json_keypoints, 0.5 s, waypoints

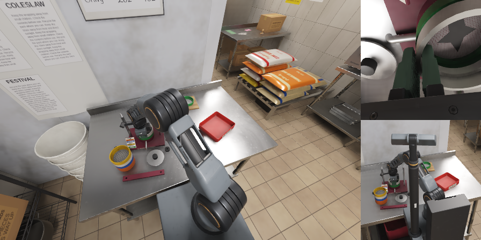R 520 204 91, 0 0 -100, 99 -16 0, 8. Base. Head -18 48. Camera 15 142 747, 63 -21 -75, -31 -95 0
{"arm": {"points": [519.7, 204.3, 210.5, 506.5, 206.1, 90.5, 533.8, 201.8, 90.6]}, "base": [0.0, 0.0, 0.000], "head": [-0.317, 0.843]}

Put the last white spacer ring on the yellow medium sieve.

{"arm": {"points": [496.8, 224.0, 254.9, 487.5, 224.6, 134.9, 507.4, 223.0, 135.0]}}
